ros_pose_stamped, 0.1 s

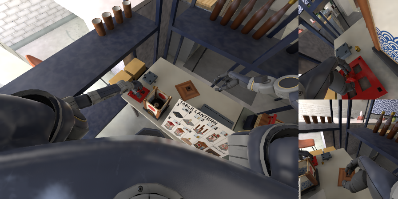R 423 -322 332, -8 49 -87, 99 17 0, 25, tips 15 27 125, 23 67 126, 6 66 126, -10 40 66, -21 39 60. L 476 154 53, 0 0 -100, -89 46 0, 33, tips 15 -23 124, 23 -71 125, 6 -72 125, -10 -40 66, -22 -40 59. Base. Head 8 67. Camera 90 7 810, 38 5 -92, 14 -99 0
right_pose: {position: {x: 0.4226, y: -0.3224, z: 0.3324}, orientation: {x: -0.622, y: -0.740, z: -0.167, w: 0.196}}
right_gripper: {position: 0.0246}
right_thumb: {thumb_x: 0.0152, thumb_y: 0.0268, thumb_z: 0.1250}
right_index: {index_x: 0.0233, index_y: 0.0665, index_z: 0.1258}
right_middle: {middle_x: 0.0061, middle_y: 0.0663, middle_z: 0.1255}
right_ring: {ring_x: -0.0098, ring_y: 0.0399, ring_z: 0.0660}
right_little: {little_x: -0.0210, little_y: 0.0389, little_z: 0.0598}
left_pose: {position: {x: 0.4761, y: 0.1539, z: 0.0530}, orientation: {x: -0.519, y: 0.855, z: 0.000, w: 0.000}}
left_gripper: {position: 0.0326}
left_thumb: {thumb_x: 0.0151, thumb_y: -0.0235, thumb_z: 0.1244}
left_index: {index_x: 0.0234, index_y: -0.0707, index_z: 0.1254}
left_middle: {middle_x: 0.0059, middle_y: -0.0715, middle_z: 0.1249}
left_ring: {ring_x: -0.0101, ring_y: -0.0399, ring_z: 0.0657}
left_little: {little_x: -0.0217, little_y: -0.0395, little_z: 0.0590}
base: {forward: 0.0000, left: 0.0000, turn_left: 0.000}
head: {pan: 0.137, tilt: 1.171}

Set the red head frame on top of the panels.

right_pose: {position: {x: 0.4225, y: -0.3223, z: 0.3324}, orientation: {x: -0.622, y: -0.740, z: -0.167, w: 0.197}}
right_gripper: {position: 0.0249}
right_thumb: {thumb_x: 0.0154, thumb_y: 0.0267, thumb_z: 0.1251}
right_middle: {middle_x: 0.0061, middle_y: 0.0659, middle_z: 0.1256}
right_ring: {ring_x: -0.0099, ring_y: 0.0398, ring_z: 0.0658}
right_little: {little_x: -0.0207, little_y: 0.0388, little_z: 0.0598}
left_pose: {position: {x: 0.4760, y: 0.1542, z: 0.0505}, orientation: {x: -0.520, y: 0.854, z: 0.000, w: 0.001}}
left_gripper: {position: 0.0297}
left_thumb: {thumb_x: 0.0153, thumb_y: -0.0241, thumb_z: 0.1246}
left_index: {index_x: 0.0239, index_y: -0.0685, index_z: 0.1253}
left_middle: {middle_x: 0.0059, middle_y: -0.0700, middle_z: 0.1249}
left_ring: {ring_x: -0.0100, ring_y: -0.0401, ring_z: 0.0665}
left_little: {little_x: -0.0214, little_y: -0.0395, little_z: 0.0591}
base: {forward: -0.0001, left: 0.0000, turn_left: 0.001}
